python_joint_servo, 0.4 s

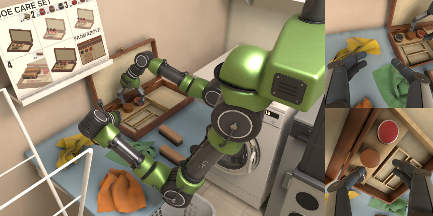R joints -14 43 66 17 -72 154, 740 -20 965, 0 0 -100, -76 -64 0, 61, tips 0 -40 146, 12 38 147, -12 39 147. L joints 19 17 110 65 -107 66, 630 238 1041, 68 -28 -67, -35 -94 3, 55, tips 0 37 145, 12 -36 147, -12 -35 146. Torso joints 619. Base. Camera -179 808 1815, 53 -61 -59, -75 -66 -1
right.servo_j([-0.252, 0.757, 1.146, 0.296, -1.263, 2.695])
right.gripper.move(0.061)
right.move_thumb(0.000, -0.040, 0.146)
right.move_index(0.012, 0.038, 0.147)
right.move_middle(-0.012, 0.039, 0.147)
left.servo_j([0.333, 0.299, 1.923, 1.132, -1.859, 1.144])
left.gripper.move(0.055)
left.move_thumb(0.000, 0.037, 0.145)
left.move_index(0.012, -0.036, 0.147)
left.move_middle(-0.012, -0.035, 0.146)
torso.move(0.619)
base.move(0.000, 0.000, 0.000)

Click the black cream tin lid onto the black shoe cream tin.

right.servo_j([-0.290, 0.515, 1.610, 0.272, -1.475, 2.772])
right.gripper.move(0.060)
right.move_thumb(0.000, -0.039, 0.146)
right.move_middle(-0.012, 0.039, 0.146)
left.servo_j([0.333, 0.299, 1.922, 1.131, -1.858, 1.144])
left.move_middle(-0.012, -0.034, 0.146)
